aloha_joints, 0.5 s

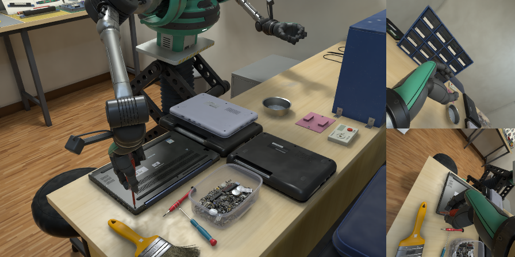R joints -50 110 11 48 -46 90 -17, 320 -670 88, 23 2 -97, -88 43 -20, 10, tips 15 32 124, 24 58 125, 6 56 125, -10 44 56, -22 42 51. L joints -66 59 31 137 41 22 94, 363 212 207, 37 -93 -2, -93 -36 -3, 42, tips 15 -18 124, 23 -75 126, 6 -75 125, -10 -40 66, -21 -39 60. Torso joints 229. Base. Camera 765 -1092 584, -47 72 -51, 84 54 -2
[-1.154, 1.025, 0.542, 2.398, 0.721, 0.389, 1.649, 0.44, 0.015, -0.018, 0.124, 0.023, -0.075, 0.126, 0.006, -0.075, 0.125, -0.010, -0.040, 0.066, -0.021, -0.039, 0.060, -0.878, 1.914, 0.191, 0.842, -0.810, 1.572, -0.293, 0.10, 0.015, 0.032, 0.124, 0.024, 0.058, 0.125, 0.006, 0.056, 0.125, -0.010, 0.044, 0.056, -0.022, 0.042, 0.051, 0.229, 0.000, 0.000, 0.000]

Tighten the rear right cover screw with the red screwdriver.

[-1.150, 1.025, 0.540, 2.399, 0.723, 0.385, 1.647, 0.44, 0.015, -0.018, 0.125, 0.023, -0.075, 0.126, 0.006, -0.075, 0.125, -0.010, -0.041, 0.066, -0.021, -0.039, 0.060, -0.907, 1.861, 0.217, 0.771, -0.593, 1.560, 0.151, 0.01, 0.017, 0.050, 0.119, 0.022, 0.050, 0.123, 0.006, 0.051, 0.122, -0.010, 0.044, 0.056, -0.021, 0.042, 0.050, 0.229, 0.000, 0.000, 0.000]
